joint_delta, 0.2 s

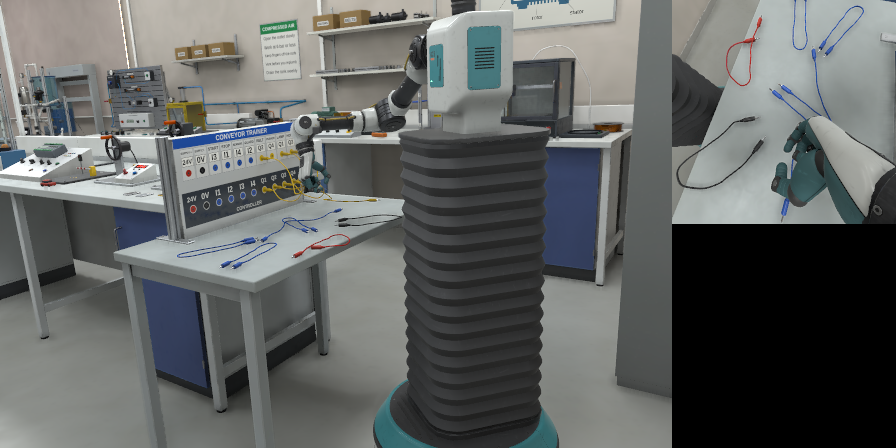R joints 1 55 89 74 -96 -19, 290 -468 896, -64 7 -76, 70 46 -55, 8, tips 18 31 107, 18 63 108, 7 44 74, -10 40 66, -21 39 59. Torso joints 432. Base. Camera 715 1433 1256, -23 -94 -25, -97 25 -6

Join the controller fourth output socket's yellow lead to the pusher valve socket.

R506493479537488387501t500499500i500500500m500500500r500500499l500500500 B500500500
